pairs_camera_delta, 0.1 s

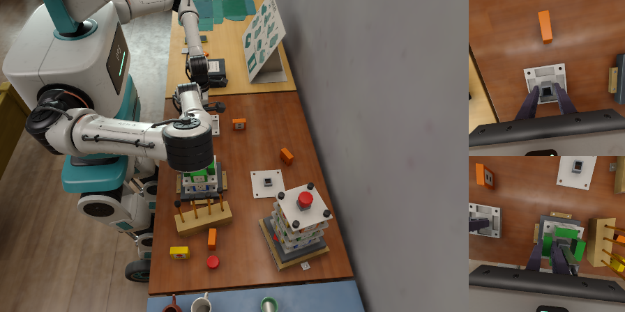R -120 -6 1030, 1 61 79, 8 79 -61, 20. L -119 -146 1233, 0 61 79, 6 79 -61, 41. Base. Camera 931, -1 -61 -79

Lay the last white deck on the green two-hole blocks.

R: position x=+0 y=+1 z=+2 rotation rx=+0.1 ry=+0.0 rz=+0.2 grip=-5 | L: position x=+0 y=+1 z=+1 grip=-21 | base forward=+0 left=+0 turn_left=+0.0
